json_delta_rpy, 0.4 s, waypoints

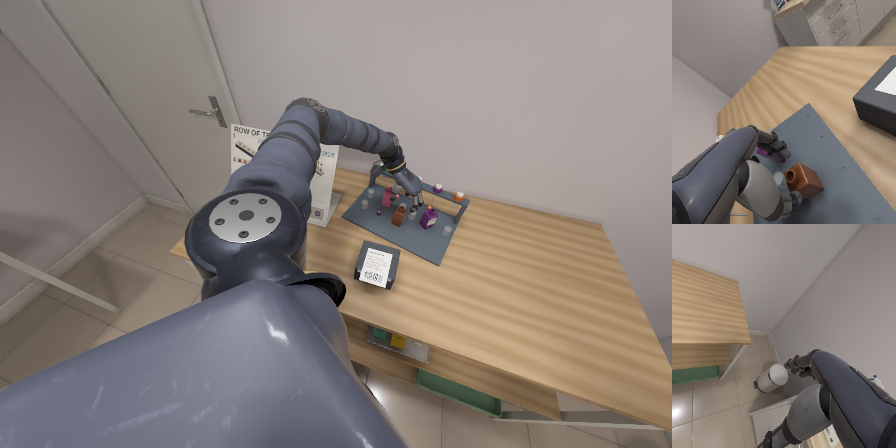R 351 -437 486, 0 0 -100, 100 0 0, 96, tips 15 -12 123, 21 106 124, 4 106 125, -13 107 122, -28 104 102. L 549 457 105, 0 0 -100, -51 86 0, 46, tips 15 -16 124, 24 -77 125, 6 -78 125, -10 -41 66, -21 -40 59. Base. Head 63 51. Camera 85 68 686, 29 56 -77, 89 -46 0

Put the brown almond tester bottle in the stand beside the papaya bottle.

{"right": {"position": {"x": 0.4, "y": -0.2, "z": -0.2}}, "left": {"position": {"x": 0.7, "y": 0.8, "z": -31.1}, "rotation": {"roll": 0.4, "pitch": 0.2, "yaw": -0.1}, "grip": 0.50, "thumb": {"thumb_x": 0.1, "thumb_y": 1.3, "thumb_z": 0.0}, "index": {"index_x": 0.0, "index_y": -0.7, "index_z": 0.0}, "middle": {"middle_x": 0.0, "middle_y": -0.9, "middle_z": 0.0}, "ring": {"ring_x": 0.0, "ring_y": 0.1, "ring_z": -1.5}, "little": {"little_x": 0.2, "little_y": 0.0, "little_z": 0.1}}, "base": {"forward": 0.5, "left": 0.0, "turn_left": 0.0}, "head": {"pan": -0.1, "tilt": 0.0}}
